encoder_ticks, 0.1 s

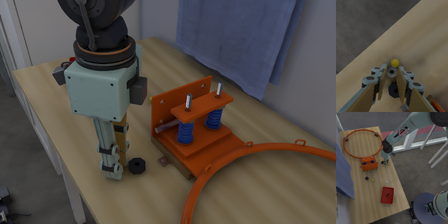R joints -40 52 98 0 30 -1, 653 520 27, 0 0 -100, -66 75 0, 24. Torso joints 160. Camera 1007 358 465, -61 50 -62, 60 80 5
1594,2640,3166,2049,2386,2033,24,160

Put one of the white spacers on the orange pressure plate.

1594,2635,3167,2049,2389,2033,18,160
